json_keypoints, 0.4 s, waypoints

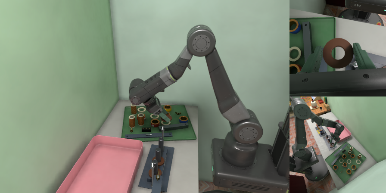R 419 -87 187, -61 -20 -77, -31 95 0, 58. Base. Camera 313 818 795, 21 -86 -48, -97 -22 -3
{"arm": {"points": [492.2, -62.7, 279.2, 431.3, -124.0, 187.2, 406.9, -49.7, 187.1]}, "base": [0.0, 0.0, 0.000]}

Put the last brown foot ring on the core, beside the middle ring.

{"arm": {"points": [507.1, 10.1, 253.2, 433.7, -32.3, 161.5, 426.7, 35.7, 161.2]}}
